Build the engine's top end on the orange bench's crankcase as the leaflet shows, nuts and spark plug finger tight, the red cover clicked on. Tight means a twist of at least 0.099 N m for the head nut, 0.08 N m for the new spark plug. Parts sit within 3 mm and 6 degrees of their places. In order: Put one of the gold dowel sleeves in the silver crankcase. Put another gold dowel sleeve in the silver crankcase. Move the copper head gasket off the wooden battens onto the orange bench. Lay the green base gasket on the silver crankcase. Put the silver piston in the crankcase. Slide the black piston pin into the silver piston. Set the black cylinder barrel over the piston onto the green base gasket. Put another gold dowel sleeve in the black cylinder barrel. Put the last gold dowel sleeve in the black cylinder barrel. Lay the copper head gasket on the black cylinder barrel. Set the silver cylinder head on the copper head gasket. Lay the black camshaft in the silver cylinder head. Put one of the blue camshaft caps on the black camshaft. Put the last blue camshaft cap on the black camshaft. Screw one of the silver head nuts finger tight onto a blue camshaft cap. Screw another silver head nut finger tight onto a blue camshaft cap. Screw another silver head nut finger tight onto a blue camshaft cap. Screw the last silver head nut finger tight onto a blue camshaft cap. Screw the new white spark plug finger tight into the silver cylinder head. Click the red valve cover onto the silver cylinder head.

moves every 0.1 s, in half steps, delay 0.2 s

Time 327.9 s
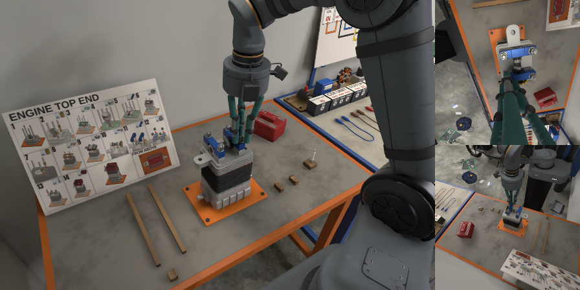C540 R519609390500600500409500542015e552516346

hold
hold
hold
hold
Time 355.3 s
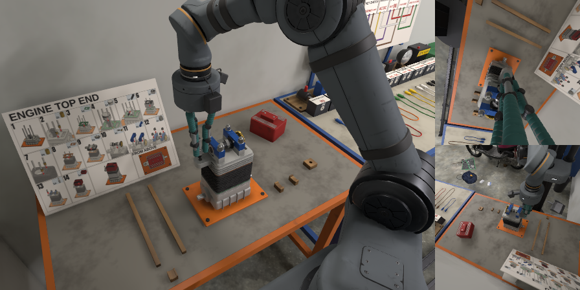C540 R493614384501600500401501490015e535522348

R501510498
R500512500
R500512500
R500512500
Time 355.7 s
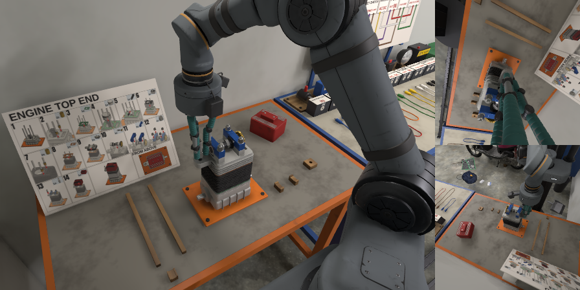C540 R493617383500600501401500490015e536522348

R500500500
hold
hold
hold
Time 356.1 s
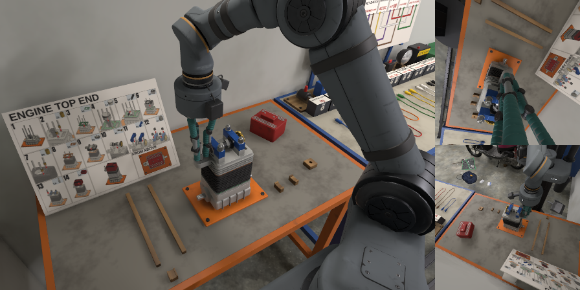C540 R493618383500600500401500490015e535523348

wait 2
R499500502500508500500
R499500502500548500500
R499500502500590500500
R499500502500608500500
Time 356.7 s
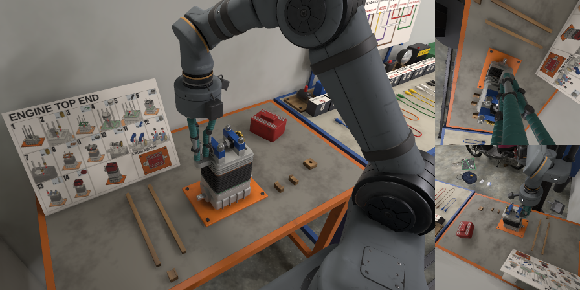C540 R493618383500600500400500492015e535523348

R499500502500612500500
R499500502500614500500
R499500502500614500500e502510501
R499500502499614502500
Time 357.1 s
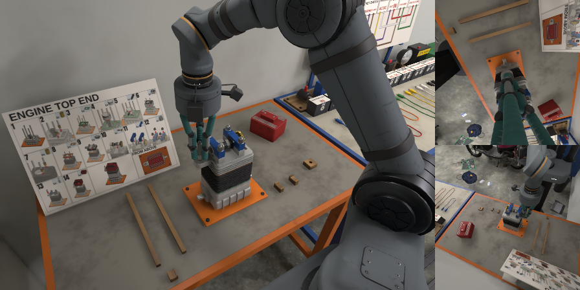C540 R493618383500600500421500562015e535523348

R499500502499614502500
R499500502500614500500
R499500502500614500500
R499500502499614502500
